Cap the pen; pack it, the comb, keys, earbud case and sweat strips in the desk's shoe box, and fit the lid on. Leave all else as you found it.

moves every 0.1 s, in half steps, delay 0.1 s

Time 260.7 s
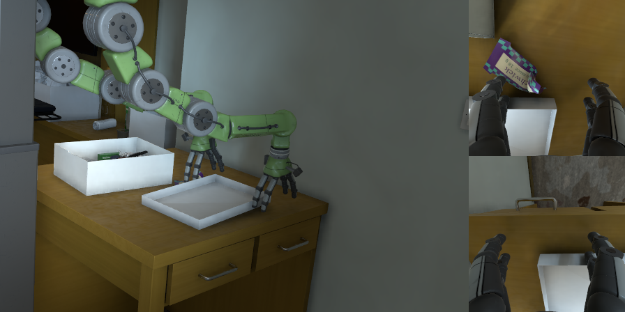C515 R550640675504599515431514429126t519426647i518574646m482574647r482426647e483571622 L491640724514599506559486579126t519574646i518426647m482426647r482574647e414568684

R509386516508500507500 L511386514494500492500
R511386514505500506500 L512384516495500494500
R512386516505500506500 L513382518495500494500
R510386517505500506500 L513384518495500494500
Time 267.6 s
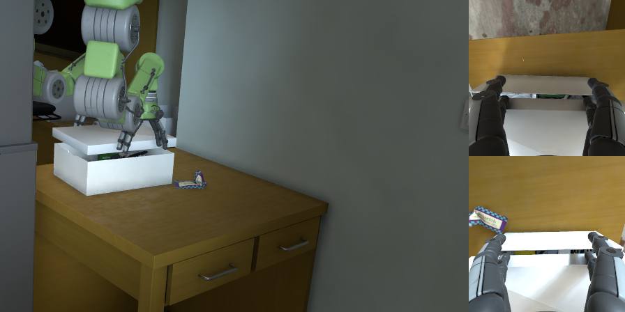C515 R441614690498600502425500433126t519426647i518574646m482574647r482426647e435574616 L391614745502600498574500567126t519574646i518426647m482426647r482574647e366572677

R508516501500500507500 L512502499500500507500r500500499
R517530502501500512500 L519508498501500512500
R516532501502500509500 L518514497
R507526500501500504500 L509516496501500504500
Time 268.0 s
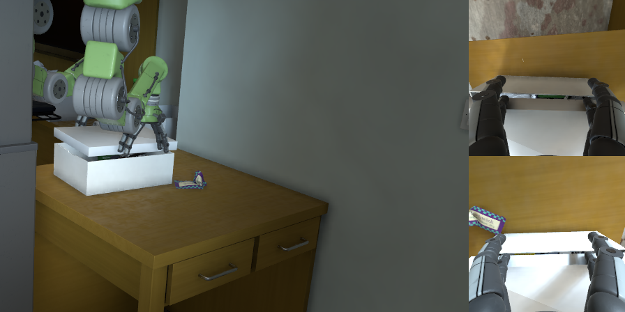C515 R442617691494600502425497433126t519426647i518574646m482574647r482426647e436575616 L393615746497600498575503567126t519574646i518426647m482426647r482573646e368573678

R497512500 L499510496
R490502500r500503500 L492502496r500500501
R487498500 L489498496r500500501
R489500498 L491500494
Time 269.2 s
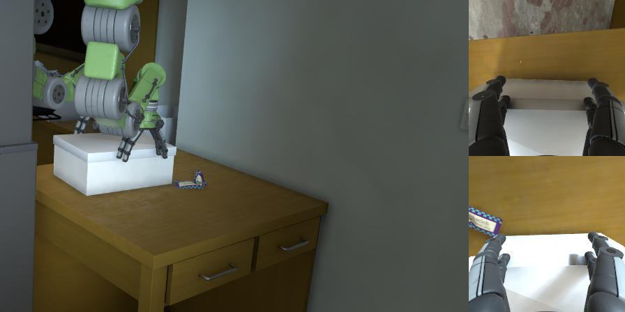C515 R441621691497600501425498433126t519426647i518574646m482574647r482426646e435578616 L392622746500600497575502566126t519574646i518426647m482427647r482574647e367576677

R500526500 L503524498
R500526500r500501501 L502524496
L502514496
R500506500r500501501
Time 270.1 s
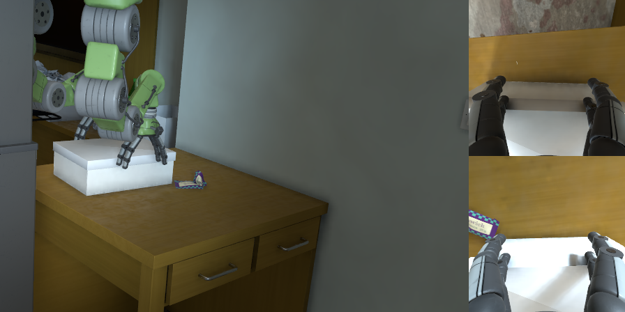C515 R441627691497600502425499434126t519426647i518574646m482574647r482426647e435580615 L392627746501600497575501566126t519574646i518426647m482425646r482573647e366579677

R523500480t500512500i500488500m500488500r500511500 L483496510r500501500
R539494478t500511500i500488500m500489500r500511500 L480478510
R551486481t500508500i500489500m500489500r500510500 L480456503
R558484487t500506500i500488500m500489500r500510500 L478436497
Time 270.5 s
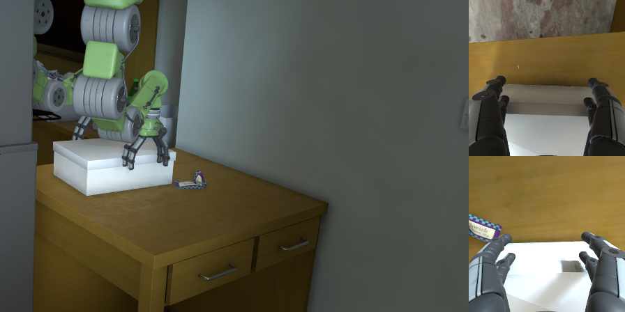C515 R446626688498600502425499433108t519438647i518562647m482563647r482437647e436580613 L389626748501600497575501567126t519574646i518426647m482426647r482574646e366578678

R560486493t500504500i500488500m500489500r500510500 L476420491
R560488500499508498500t500505500i500489500m500489500r500510500 L476414491
R561490504499518498500t500507499i500488494m500489496r500510499 L476416491500500500500
R559494508499524498500t500508499i500488490m500489492r500510495 L480432493502500499500
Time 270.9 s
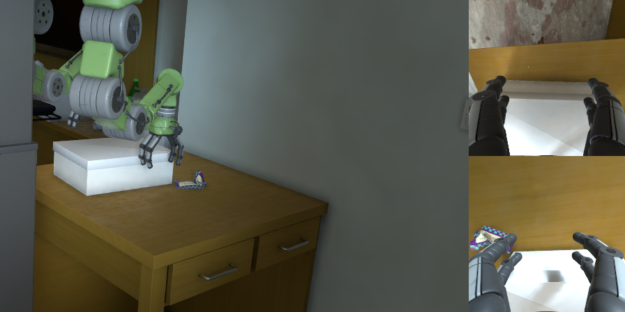C515 R458624687498600501424499435088t519445647i518548647m482550647r482449647e439578614 L384610748501600497575501567126t519574646i518426647m482426647r482574646e365570678

R558496514499528498500t500509500i500488485m500488487r500511490 L485450494
R558498517500528497500t500509497i500489489m500488487r500513485 L492474496
R559498515499528496500t500509494i500489493m500489491r500511488
R555498513499526496500t500509490i500489498m500489496r500511493
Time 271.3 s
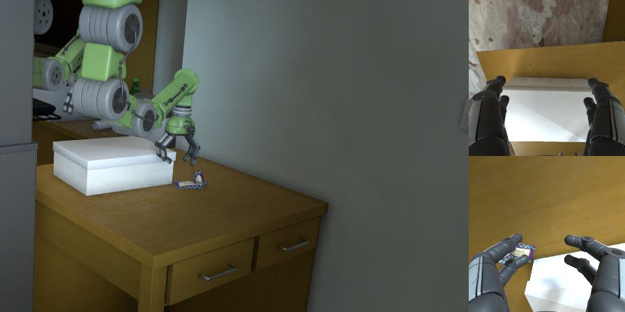C515 R470623690498600501413499451061t519455646i518532633m482534635r482464638e444577619 L381600747502600498575500567126t519574646i518426647m482426647r482574646e364563677

R547498512499524498500t500510487i500490499m500490499r500510497
R528498507t500511490i500495500m500495500r500511499
R508498501502506499500t500509494i500495500m500495500r500505500
R500498497t500507498m500495500r500505500
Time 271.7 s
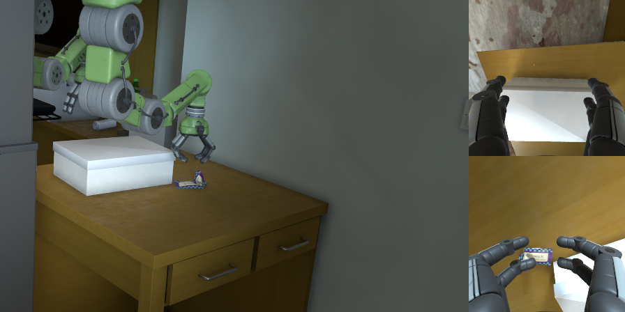C515 R480623692499600499406499465037t519468632i518521631m482523631r482476631e449576624 L381600747501600498575500567126t519574646i518426647m482426647r482574646e364562677

Rt500505500m500496500r500503500
Rt500505500
Rt500502500r500501500
R500500497t500504499i500496498m500496498r500503498 L500498497
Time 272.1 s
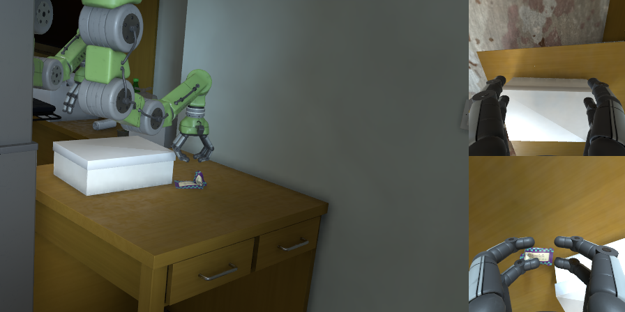C515 R480623692500600500406500466026t519476631i518518631m482519631r482481631e448576624 L381600747502600498575500567126t519574646i518426647m482426647r482574646e364562677

R500502497t500502500i500499500m500499500r500501500 L502496496
R500500497i500499499m500498499r500502499
Rt500503499i500497499m500497499r500504499
Rt500501500i500501500m500501500r500500501
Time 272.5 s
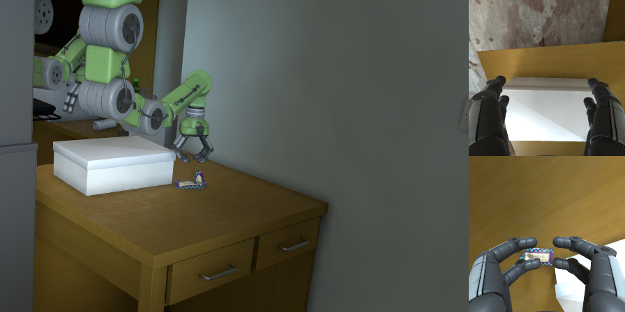C515 R480623692500600500406500466022t519479631i518517630m482517630r482483630e448576623 L381600747501600498575500567126t519574646i518426647m482426647r482574646e364562677

Rt500502500i500502501m500502501r500498501
hold
hold
B508503501
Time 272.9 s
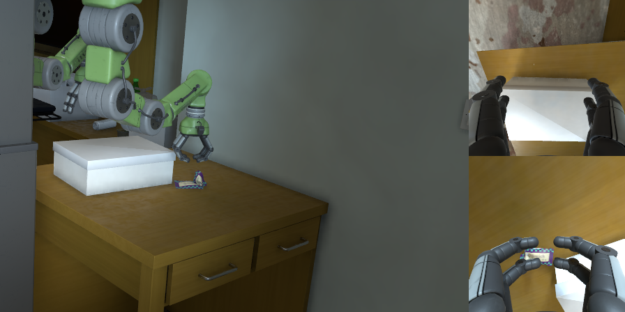C515 R480623692500600500406500466020t519481630i518518631m482518631r482482630e448576623 L381600747502600498575500567126t519574646i518426647m482426647r482574646e364562677

B521509501
B534515502
B540518503
R504506512 B540518503
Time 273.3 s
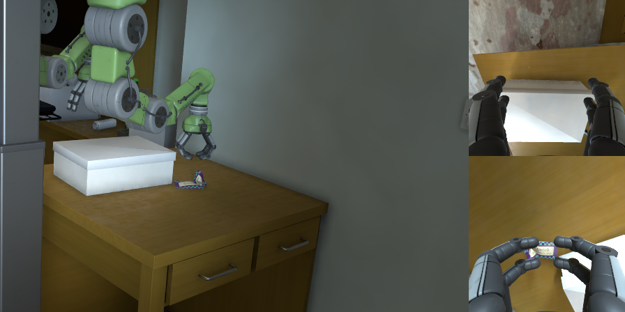C515 R483622701500600501406501465021t519482630i518518631m482518631r482482631e451576631 L384599755502600499574500567126t519574646i518426647m482426647r482574646e366562685

L501504504500500500500 B533514502
B520508501
hold
hold
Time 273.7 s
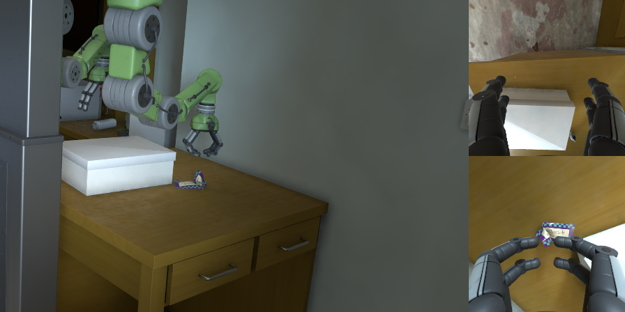C515 R487624718500600499406500465021t519482630i518518631m482518631r482482631e456576646 L388601771501600498574501567126t519574646i518426647m482426647r482574646e370562699

L496490485
hold
hold
hold
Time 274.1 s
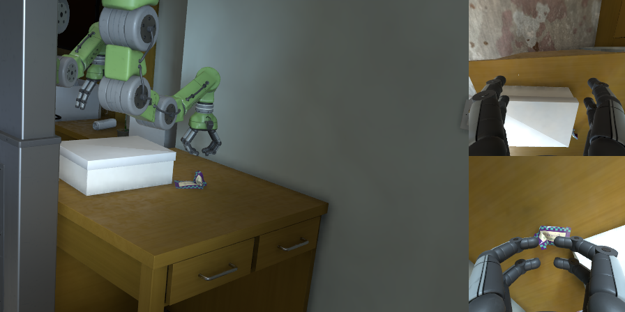C515 R486623714500600501406500465021t519482630i518518631m482518631r482482631e455576646 L387599767502600499574499567126t519574646i518426647m482426647r482574646e370562698

hold
hold
hold
hold
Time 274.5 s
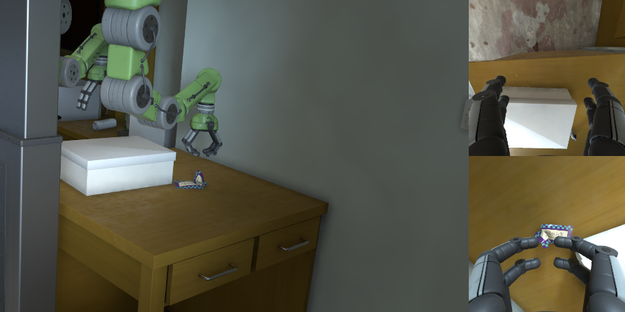C515 R487623715500600500406500465021t519482630i518518631m482518631r482482631e455576646 L387600769502600498574500567126t519574646i518426647m482426647r482574646e370562698

hold
hold
hold
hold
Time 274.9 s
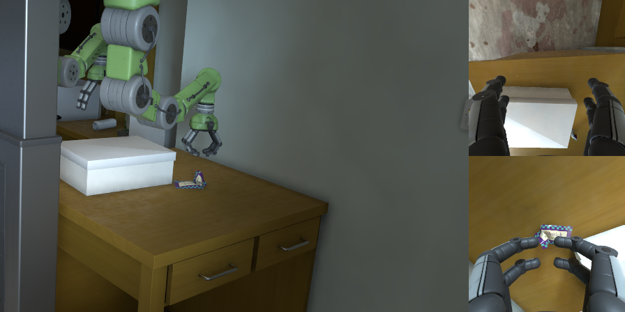C515 R487623715500600500406500465021t519482630i518518631m482518631r482482631e456576646 L387600768502600498574500567126t519574646i518426647m482426647r482574646e370562698

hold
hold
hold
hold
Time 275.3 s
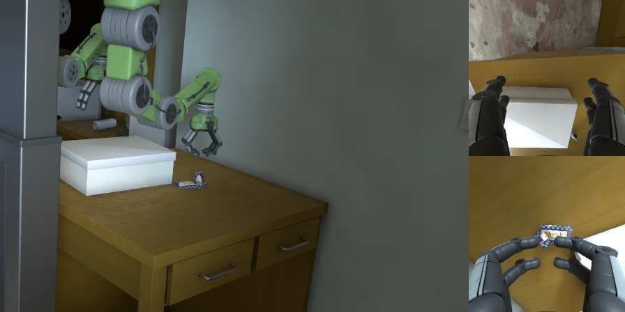C515 R487623715500600500406500465021t519482630i518518631m482518631r482482631e455576646 L387599768502600498574500567126t519574646i518426647m482426647r482574646e370562698

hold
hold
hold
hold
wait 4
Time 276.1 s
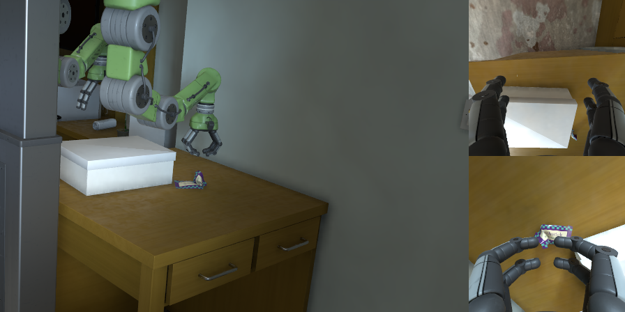C515 R487623715500600500406500465021t519482630i518518631m482518631r482482631e455576646 L387600768502600498574500567126t519574646i518426647m482426647r482574646e370562698

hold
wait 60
R493520500
R486542505
R483558508500498500500
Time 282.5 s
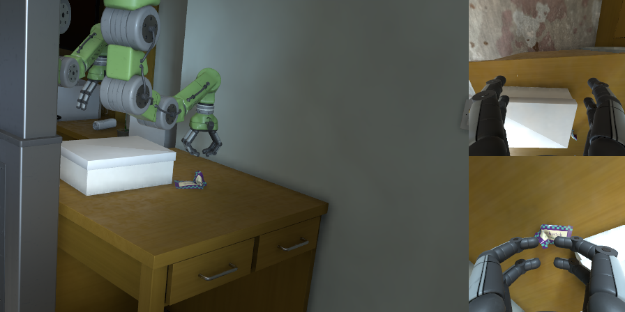C515 R486624715500600500406500465021t519482630i518518631m482518631r482482631e455577646 L387600768502600498574500567126t519574646i518426647m482426647r482574646e370562698

R484558509
R496550508
R509538508
R519532508
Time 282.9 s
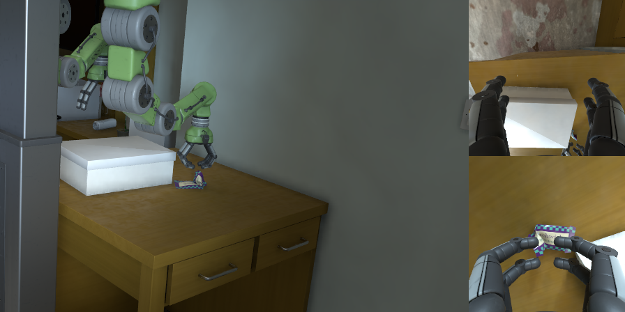C515 R484636718500600500407500464021t519482630i518518631m482518631r482482631e454581647 L387600768502600498574500567126t519574646i518426647m482426647r482574646e370562698

R522528509
R520526507
R516526505
R512528503
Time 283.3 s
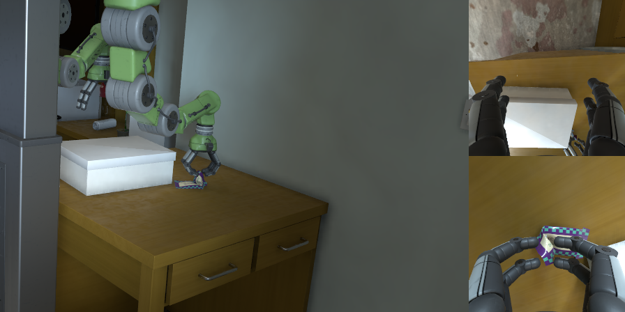C515 R488643720500600500407500464021t519482630i518518631m482518631r482482631e457582649 L387600768502600498574500567126t519574646i518426647m482426647r482574646e370562698

R511526502
R506522498
R503516498
R500514497
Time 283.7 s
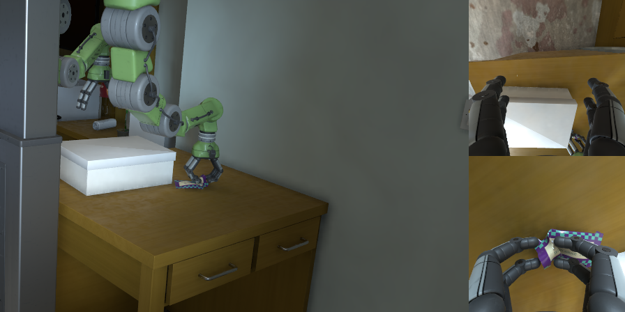C515 R490649721500600500407500464021t519482630i518518631m482518631r482482631e458582650 L387600768502600498574500567126t519574646i518426647m482426647r482574646e370562698

R499514498
R499510498
hold
Rm500502501
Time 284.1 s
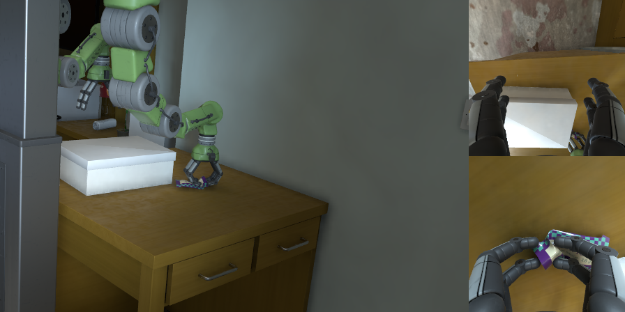C515 R490651721500600500407500464021t519482630i518518631m482517630r482482631e458583651 L387600768502600498574500567126t519574646i518426647m482426647r482574646e370562698

Rm500502502
hold
Rm500503502
Rm500503503
hold
hold
Rm500503503
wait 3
R500504510m500504503
R501502522
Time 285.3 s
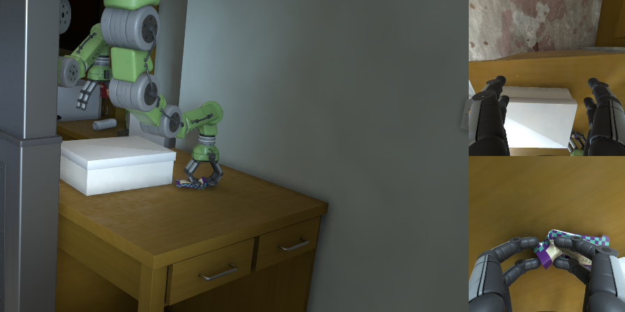C515 R490651721500600500407500464021t519482630i518518631m482517630r482482631e458583651 L387600768502600498574500567126t519574646i518426647m482426647r482574646e370562698

R496502528
R492502529
R488500527
R485498526m500499499
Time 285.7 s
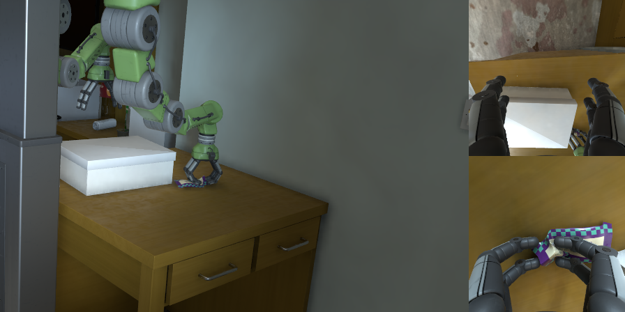C515 R490651727500600500407500464020t519482630i518518630m482521633r482482631e459580656 L387600768502600498574500567126t519574646i518426647m482426647r482574646e370562698

R482498526
R482500523
R490498513m500498499
hold
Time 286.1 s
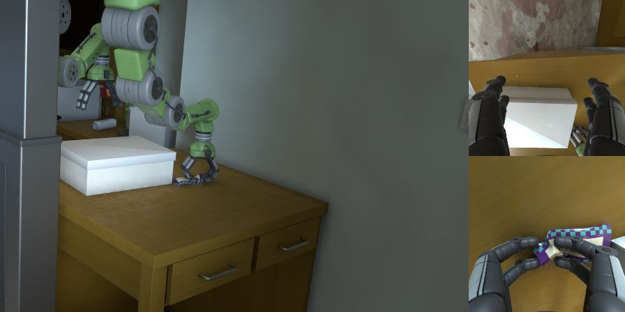C515 R486651733500600500407500464020t519482630i518518630m482520632r482482631e459578661 L387600768502600498574500567126t519574646i518426647m482426647r482574646e370562698

Rm500498499
hold
Ri500501501m500499499
hold
R499500498
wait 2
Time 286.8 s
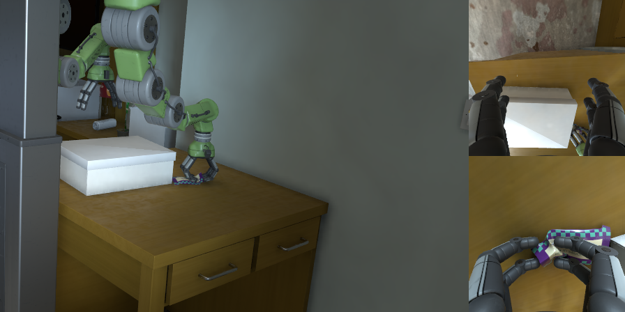C515 R486651733500600500407500464021t519482630i518518631m482518630r482482631e459577661 L387600768502600498574500567126t519574646i518426647m482426647r482574646e370562698

hold
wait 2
R500500500500510500500
R500500500500520500500
R500498503500524500500
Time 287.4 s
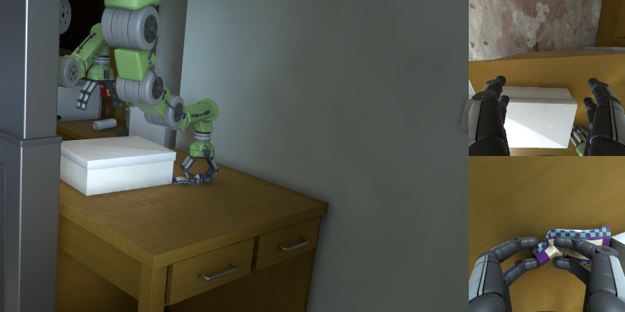C515 R486651733500600500405500468020t519482630i518518631m482518630r482482631e459577661 L387600768502600498574500567126t519574646i518426647m482426647r482574646e370562698

R500498503500524500500
R498490501501520502500
R497480500501514502500
R499466498502508499500
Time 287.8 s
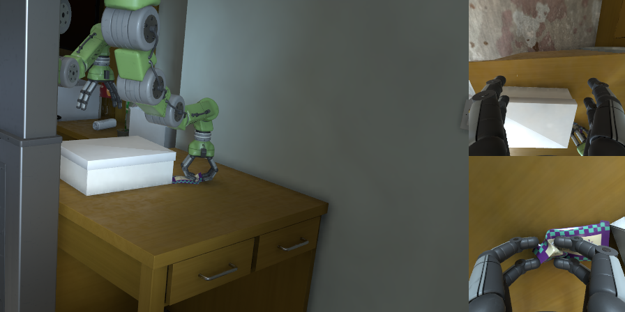C515 R486650734499600500401500483021t519482630i518518631m482518630r482482631e459577662 L387600768502600498574500567126t519574646i518426647m482426647r482574646e370562698

R499458496
R500452497500500500500
R500452497i500500499
R500452497
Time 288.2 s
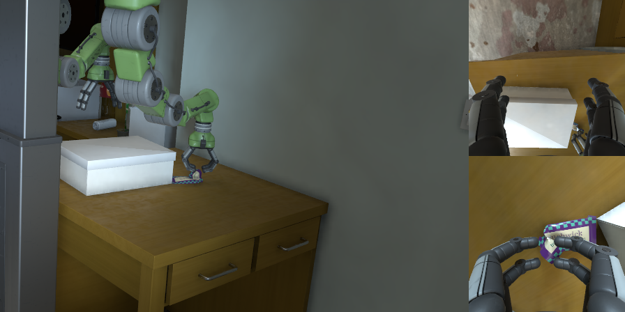C515 R486641734500600501401500486021t519482630i518518631m482518630r482482631e458576661 L387600768502600498574500567126t519574646i518426647m482426647r482574646e370562698

R500458497
R500474497
hold
hold
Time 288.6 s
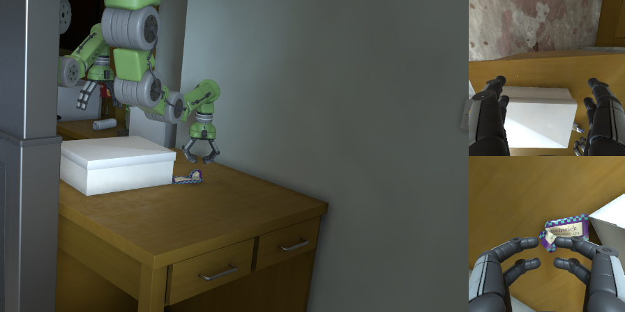C515 R486635734500600500401500486021t519482630i518518630m482518630r482482631e458574661 L387600768502600498574500567126t519574646i518426647m482426647r482574646e370562698

hold
hold
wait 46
R501500502500486500500
R505502506500470500500
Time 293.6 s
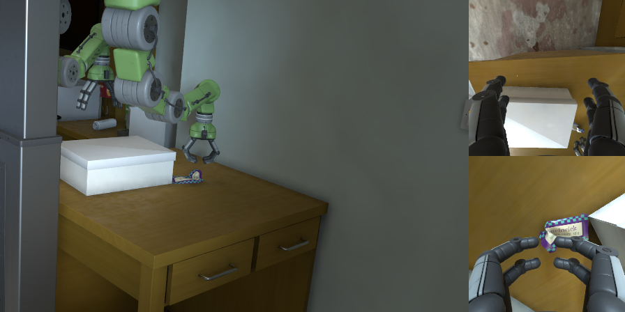C515 R486635734500600500401500485021t519482630i518518630m482518630r482482631e459574661 L387600768502600498574500567126t519574646i518426647m482426647r482574646e370562698

R510506513500454500500
R512508516500442500500
R511508514502442499500
R508508511502448499500
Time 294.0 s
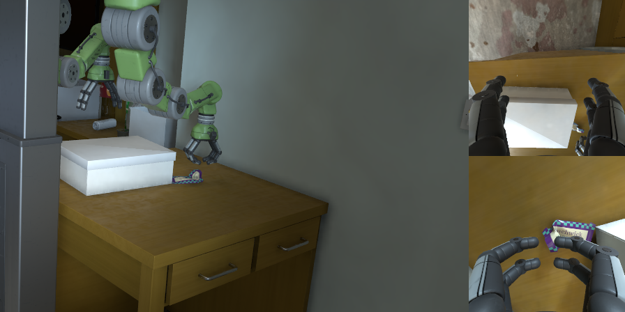C515 R488636737500600499413500451021t519482630i518518630m482518630r482482631e460572664 L387600768502600498574500567126t519574646i518426647m482426647r482574646e370562698

R507512510500464500500
R508518507501480502500
R508524507
R506530505
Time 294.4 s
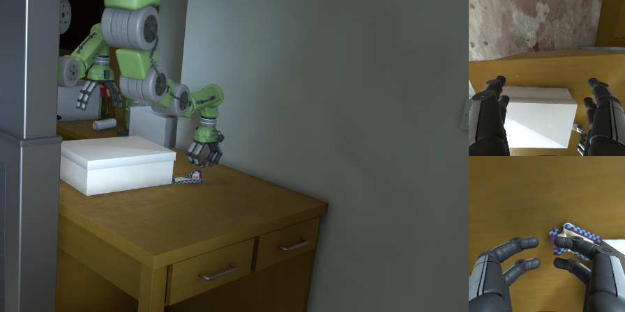C515 R489640739499600500426499433021t519482630i518518630m482518630r482482631e462569667 L387600768502600498574500567126t519574646i518426647m482426647r482574646e370562698

R506530505
R505530504502500499500
R504524502
R502518499
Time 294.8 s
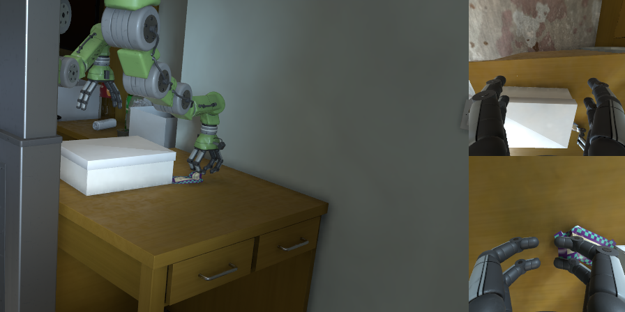C515 R491647741500600500426500433021t519482630i518518630m482518630r482482631e463569670 L387600768502600498574500567126t519574646i518426647m482426647r482574646e370562698

R502514496
R502514496
R504514495500502500500
R504512492500506500500
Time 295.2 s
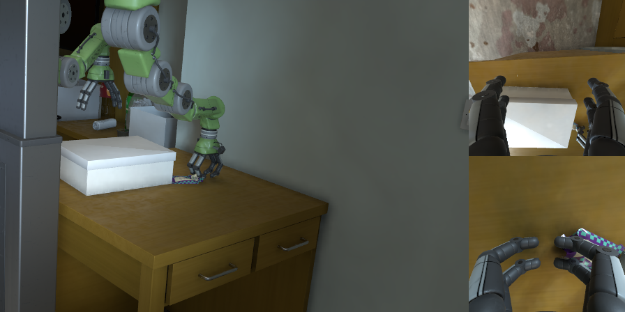C515 R491650741500600500426500433021t519482630i518518630m482518630r482482631e463569671 L387600768502600498574500567126t519574646i518426647m482426647r482574646e370562698

R509506488500514500500
R511500482500518500500
R513498478502520499500i500500501m500500501
R513496478502520499500
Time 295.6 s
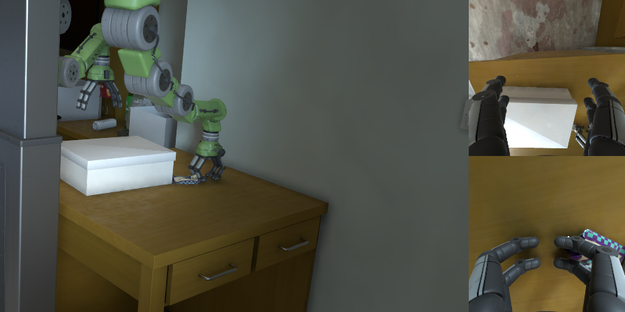C515 R493651739500600500420500441021t519482630i518518630m482518630r482482631e464570670 L387600769502600498574500567126t519574646i518426647m482426647r482574646e370562698

R510486483500516500500
R506474488500512500500
R501462492
R498454494
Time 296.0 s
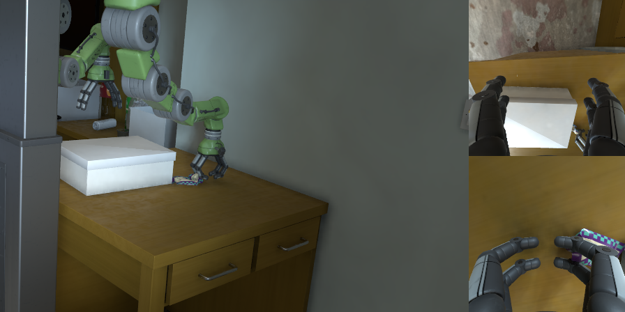C515 R495648736500600501414500450021t519482630i518518631m482518631r482482631e464573666 L387600768502600498574500567126t519574646i518426647m482426647r482574646e370562698

R498450497
R498450497
R498452497
R499458496
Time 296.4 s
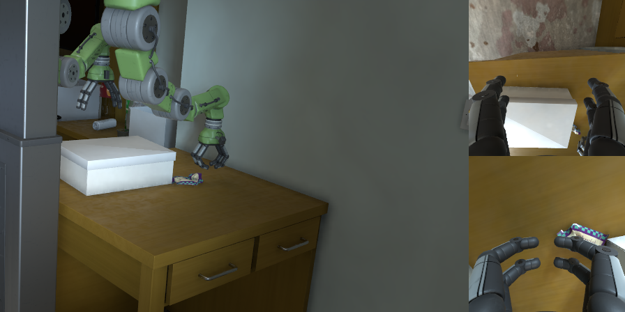C515 R494638735500600501414501450021t519482630i518518631m482518631r482482631e463572664 L387600768502600498574500567126t519574646i518426647m482426647r482574646e370562698

R500474497
R500488497
hold
hold
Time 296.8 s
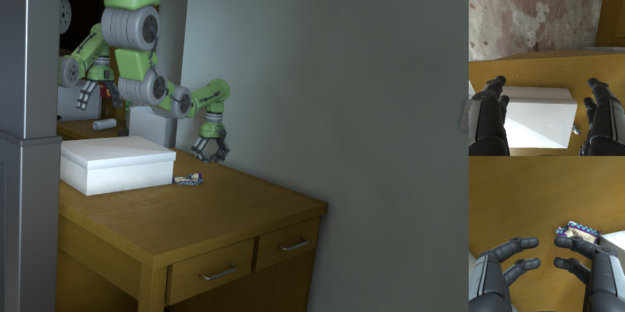C515 R494633735500600500414500450021t519482630i518518631m482518631r482482631e463571664 L387600768502600498574500567126t519574646i518426647m482426647r482574646e370562698

hold
R501476492t500497500i500503499m500503499r500497500
R504450485t500492500i500508499m500509499r500492500
R505430474t500487502i500513500m500514500r500486500
R508424461t500485506i500517508m500517508r500483508
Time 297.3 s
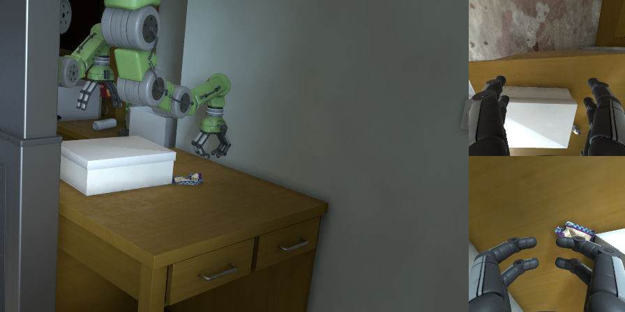C515 R495627734500600501414501450030t519477631i518523630m482522630r482478631e463570663 L387600768502600498574500567126t519574646i518426647m482426647r482574646e370562698

R513424445498508501500t500485512i500519515m500518515r500481515
R519432428498516501500t500486514i500511513m500511513r500489513
R522438416498518501500i500509508m500509508r500491508
R525444411498520501500t500496504m500504503
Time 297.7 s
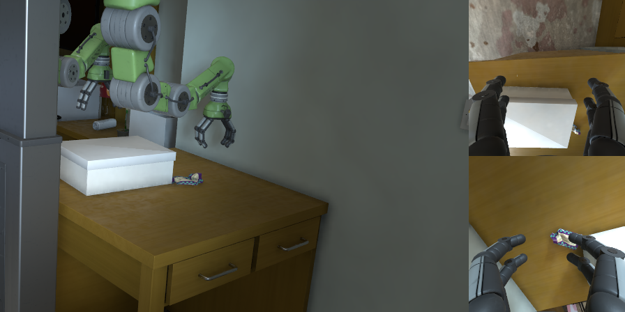C515 R497612721500600501410501456069t519458644i518542644m482542644r482458644e463568656 L387600768502600498574500567126t519574646i518426647m482426647r482574646e370562698

R527448410498520501500
R524452412497518500500i500501501m500501501
R520460427497514500500t500499500
R515470446498512501500
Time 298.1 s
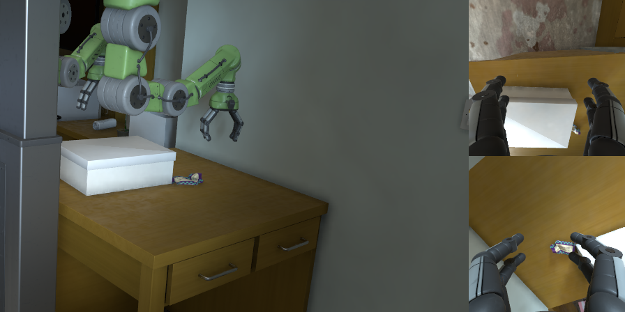C515 R502601704501600501405501468074t519456646i518546646m482546646r482454646e461565644 L387600768502600498574500567126t519574646i518426647m482426647r482574646e370562698

R507484470t500499500
hold
R500500497497500500500
hold
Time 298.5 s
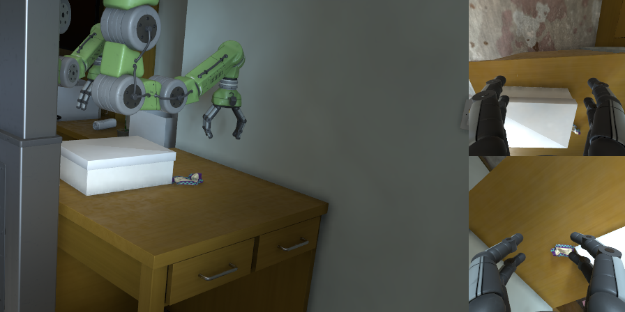C515 R504598698500600501404500472075t519455646i518546647m482546647r482454646e461562639 L387600768502600498574500567126t519574646i518426647m482426647r482574646e370562698

hold
hold
hold
hold
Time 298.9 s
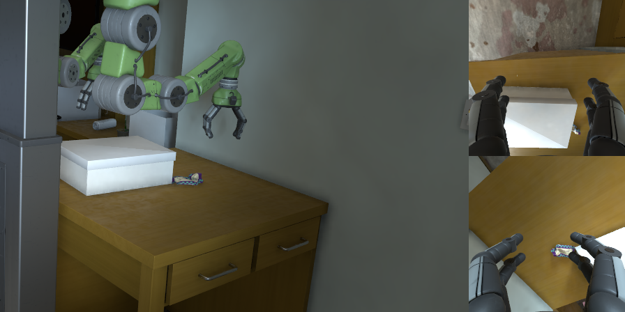C515 R504598698500600500404500472075t519455646i518546647m482546647r482454646e461562640 L387600768502600498574500567126t519574646i518426647m482426647r482574646e370562698

hold
hold
hold
hold
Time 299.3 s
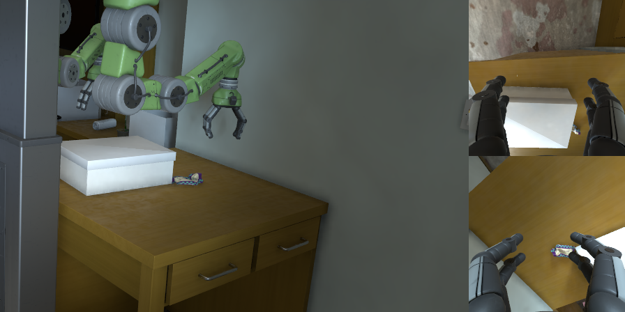C515 R504598698500600500404500472075t519455646i518546647m482546647r482454646e461562640 L387600768502600498574500567126t519574646i518426647m482426647r482574646e370562698

done
